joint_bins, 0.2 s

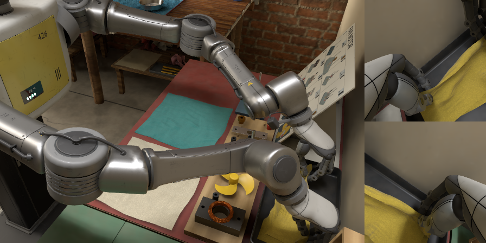R joints 83 27 -81 54 64 -52 54, 889 -86 45, 1 6 -100, 100 4 1, 0, tips 18 46 132, 25 60 135, 6 61 135, -11 56 131. L joints 79 31 -76 62 63 -53 48, 869 96 42, -1 -5 -100, -99 16 0, 0, tips 18 -46 132, 25 -61 135, 7 -63 134, -11 -58 131. Torso joints 562. Base. Camera 786 -561 677, -30 72 -63, 92 39 1

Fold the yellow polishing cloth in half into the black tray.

129 123 129 118 134 128 120 0 128 128 128 128 128 128 128 128 128 128 128 128 128 126 128 123 129 130 125 0 128 128 128 128 128 128 128 128 128 128 128 128 128 128 128 128
